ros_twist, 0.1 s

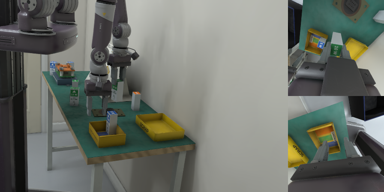R 302 -236 937, -1 1 -100, -94 -35 0, 47. L 361 -28 1007, 1 0 -100, 76 65 1, 32. Base. Camera 449 -1312 1367, 2 95 -31, 99 1 10

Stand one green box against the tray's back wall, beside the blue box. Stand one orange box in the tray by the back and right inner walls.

right_twist: {linear: {x: -0.102, y: -0.237, z: 0.011}, angular: {x: 0.02, y: -0.01, z: -0.19}}
right_gripper: {position: 0.047}
left_twist: {linear: {x: 0.035, y: -0.253, z: -0.009}, angular: {x: 0.00, y: 0.02, z: -0.48}}
left_gripper: {position: 0.029}
cmd_vel: {linear: {x: 0.000, y: 0.000}, angular: {z: 0.00}}
